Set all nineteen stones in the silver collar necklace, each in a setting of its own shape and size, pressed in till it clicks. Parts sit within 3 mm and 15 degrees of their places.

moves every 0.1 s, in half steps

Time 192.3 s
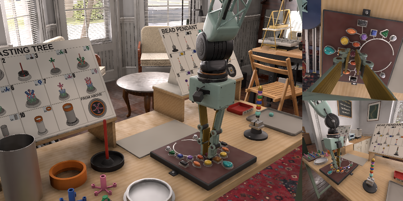C519 R544624482500600500436500577017e561447410

hold
hold
hold
R500500500500500500510
R500500500500500500505
hold
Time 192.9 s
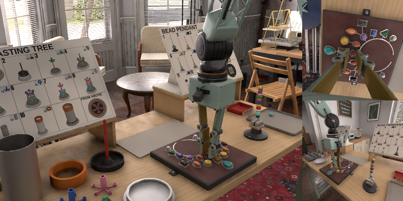C519 R544624482500600500437500577027e561447410

hold
hold
hold
R500494500
R502480500
R498458500
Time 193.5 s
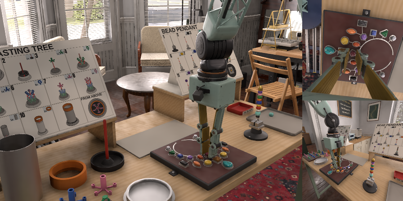C519 R544623482500600500436500577022e562447409

R488430501
R476408499500500500540
R470398501498500500540
R468402500498500500540
R468412502498500500540
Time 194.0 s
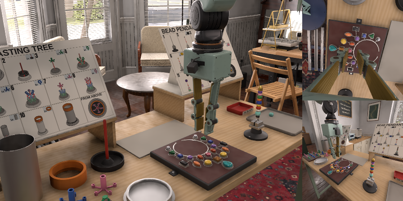C519 R538600482500600501437499577035e563439395

R474426501498500500540
R482450502498500500540
R488472501498500500540
R496490500498500502540
R498500500498498502528
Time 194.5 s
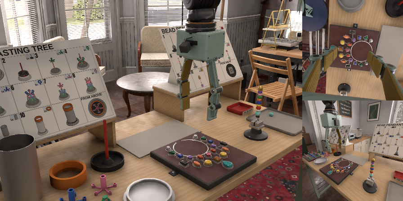C519 R534588482500600500437500577107e563437389

hold
R500500500500500500500
hold
R500500500
hold
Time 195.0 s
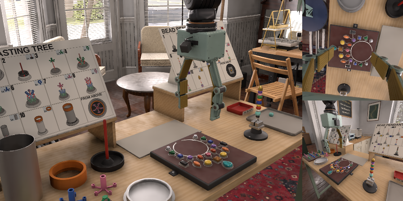C519 R534588482500600500436500577120e563437389

hold
hold
hold
hold
hold
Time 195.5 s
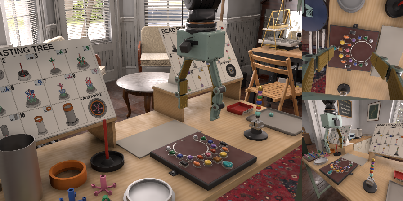C519 R534588482500600500436500577120e563437389

hold
hold
hold
hold
hold
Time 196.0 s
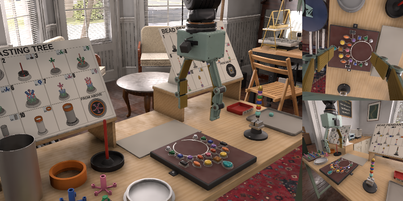C519 R534588482500600500436500577120e563437389

done
